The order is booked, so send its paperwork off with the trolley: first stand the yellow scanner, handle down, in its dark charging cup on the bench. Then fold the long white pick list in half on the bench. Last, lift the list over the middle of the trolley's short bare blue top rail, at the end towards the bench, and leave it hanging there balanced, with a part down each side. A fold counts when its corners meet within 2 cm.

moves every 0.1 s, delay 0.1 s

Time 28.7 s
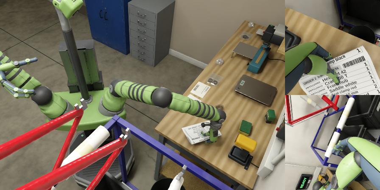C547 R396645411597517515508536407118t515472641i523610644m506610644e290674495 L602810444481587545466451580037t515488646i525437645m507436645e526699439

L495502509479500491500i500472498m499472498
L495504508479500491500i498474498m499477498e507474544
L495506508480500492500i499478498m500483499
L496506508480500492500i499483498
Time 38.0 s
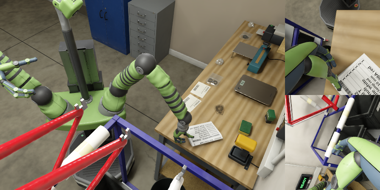C547 R396645411597517515508536407118t515472641i523610644m506610644e290674495 L574803434563578502577437503045t515489646i523429643m506429643e506671457

hold
L500499501500500500500
hold
L501500501
L505503501496500499500
L511507501493500498500
L518509502490500497500e523503520
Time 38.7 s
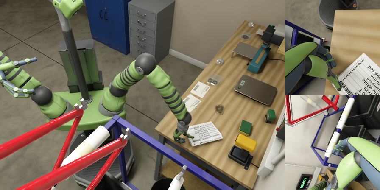C547 R396645410597517515508536407118t515472641i523610644m506610644e290674495 L574804434563577501577437503045t515489646i523429643m506429643e506671457

L523509503491500497500e527505522
L525506505e525506521
L525502506497500499500e521507515
L523500507e516507511
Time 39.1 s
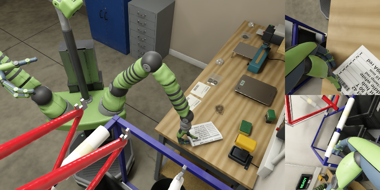C547 R396645411597517515508536407118t515472641i523610644m506610644e290674495 L581807434566575494575435509045t515489646i523429643m506429643e514673464

L520498506e514505509
L513499505
hold
hold
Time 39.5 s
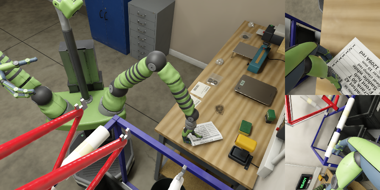C547 R397645411597517515508536407118t515472641i523610644m506610644e290674495 L589807436566575493575435510045t515489647i523429643m506429643e520675467

hold
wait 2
L499500500500500499500t500498500i500502500m500503500
L498500500501500498500t500496500i500504500m500505500
L496501499502500497500t500496500
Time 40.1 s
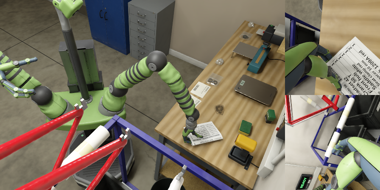C547 R396645411597517515508536407118t515472641i523610644m506610644e290674495 L589807436567574493575434510042t515488646i523431643m506431643e520675467

L496500499503500497500t500496500i500504500m500505500
L496501500502500497500t500495500i500504500m500505500
L497501500502500497500t500495500i500504500m500505500
L497501500502499496500t500495500i500504500m500505500
